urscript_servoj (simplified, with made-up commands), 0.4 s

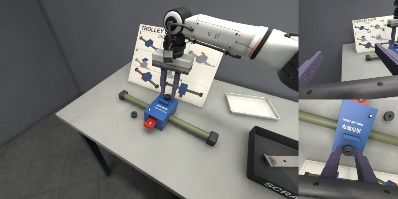R joints 96 17 -89 65 -86 94 -101, 564 -99 899, 0 1 -100, 50 86 1, 34. L joints -14 42 56 114 114 -70 139, 426 414 1057, 81 -58 -7, -58 -81 3, 128. Torso joints 278. Base. Camera 153 -4 1252, 73 -3 -68, -5 -100 0
right: servoj([1.6719, 0.2939, -1.5582, 1.1391, -1.4973, 1.6446, -1.7657])
right: rq_move(188)
left: servoj([-0.2487, 0.7311, 0.9793, 1.9965, 1.9841, -1.2157, 2.4237])
left: rq_move(0)
set_torso([0.278])
set_base([0.000, 0.000, 0.0000])

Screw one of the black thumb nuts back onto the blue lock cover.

right: servoj([1.6450, 0.2911, -1.5593, 1.1425, -1.5211, 1.6323, -2.2872])
right: rq_move(210)
set_base([0.000, 0.000, 0.0003])
